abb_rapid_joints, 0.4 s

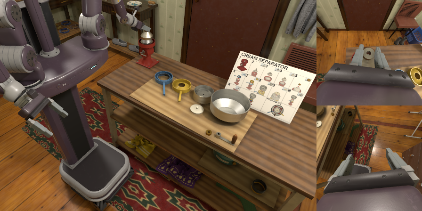R joints 58 -10 53 141 105 44 -5, 268 -252 310, 64 24 -73, 35 -94 0, 94. L joints 109 19 65 71 128 37 23, -6 695 279, 23 80 -56, 96 -28 0, 34. Torso joints 823. Base. Camera 901 -514 933, -41 61 -68, 83 56 1
T_ROB_R: MoveAbsJ [58.1,-10.3,52.5,140.7,104.7,43.6,-4.8], vmax, fine, tool0;
T_ROB_R: g_MoveTo 94.0;
T_ROB_L: MoveAbsJ [109.1,18.8,65.1,71.3,128.3,37.3,23.5], vmax, fine, tool0;
T_ROB_L: g_MoveTo 34.2;
Set_torso [822.8];
Set_base [0.0,0.0,0.0];

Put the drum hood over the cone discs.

T_ROB_L: MoveAbsJ [109.1,22.4,66.5,68.2,130.4,38.6,20.9], vmax, fine, tool0;
T_ROB_L: g_MoveTo 24.2;
